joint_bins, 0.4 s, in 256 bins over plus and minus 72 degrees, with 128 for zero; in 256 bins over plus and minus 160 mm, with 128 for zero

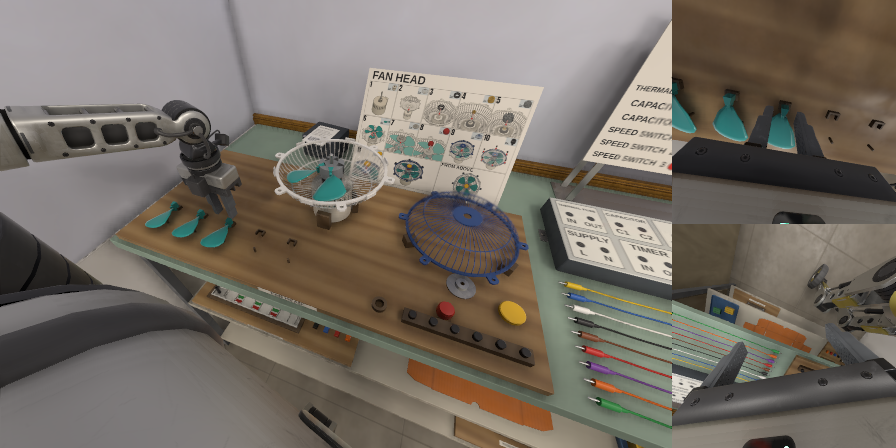R joints 77 111 -50 140 -65 104 -15, 206 -365 258, 0 0 -100, -76 65 0, 110. L joints 91 93 -106 103 -94 76 22, 330 488 70, 0 0 -100, 19 -98 0, 30. Torso joints 424. Base. Head 32 47. Camera 107 42 477, 58 36 -73, 53 -85 0

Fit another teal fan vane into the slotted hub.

128 128 128 128 128 128 128 255 125 127 126 127 127 122 130 70 128 128 128 128 128 128
